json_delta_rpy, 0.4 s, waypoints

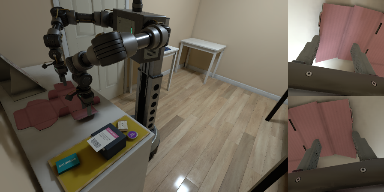R 522 -205 854, 0 5 -100, 10 -99 -5, 61. L 484 185 856, 1 -5 -100, 10 -99 5, 60. Base. Camera 639 868 1407, -53 -64 -55, -80 59 9

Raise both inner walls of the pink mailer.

{"right": {"position": {"x": 2.6, "y": -16.8, "z": -36.0}, "rotation": {"roll": 0.4, "pitch": 0.0, "yaw": 0.0}}, "left": {"position": {"x": -1.4, "y": 18.4, "z": -38.0}, "rotation": {"roll": -0.4, "pitch": -0.1, "yaw": 0.0}}}
